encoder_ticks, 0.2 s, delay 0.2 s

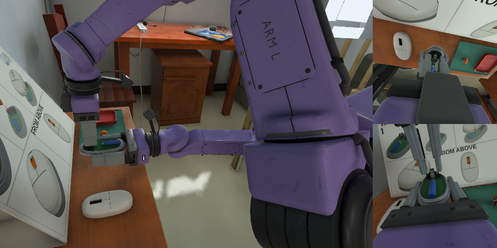R joints 43 -10 115 62 116 13 -87, 513 314 836, 31 95 0, 95 -31 0, 61. L joints 146 -8 -19 99 38 -61 63, 516 325 881, 1 0 -100, 95 -31 0, 21. Torso joints 635. Base. Camera 45 455 1235, 62 -57 -54, -61 -79 12
2539,1930,3352,2752,3365,2192,1053,61,3705,1953,1834,3170,2482,1358,2762,21,635,0,0,2048

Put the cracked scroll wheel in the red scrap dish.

2539,1930,3352,2753,3365,2191,1053,51,3712,1951,1833,3171,2482,1350,2766,7,635,0,0,2048
